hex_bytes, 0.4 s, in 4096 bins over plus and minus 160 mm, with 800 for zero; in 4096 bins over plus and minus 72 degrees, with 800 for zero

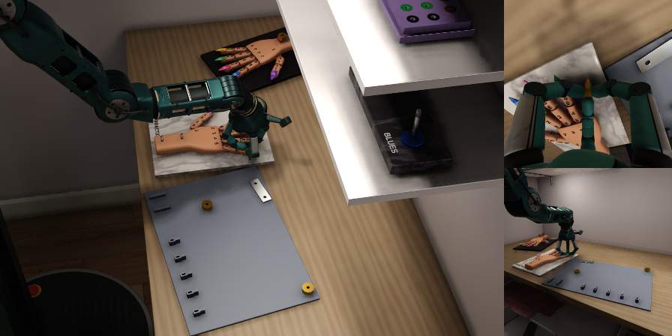R -4 1363 1379, -2 100 -1, -69 -2 -72, 11, tips 0 -15 136, 13 7 137, -10 6 134. Base. Camera 1389, 0 72 70, 100 0 0

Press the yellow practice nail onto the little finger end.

800800800800800800E028007EF8008008008007D8810812800800800
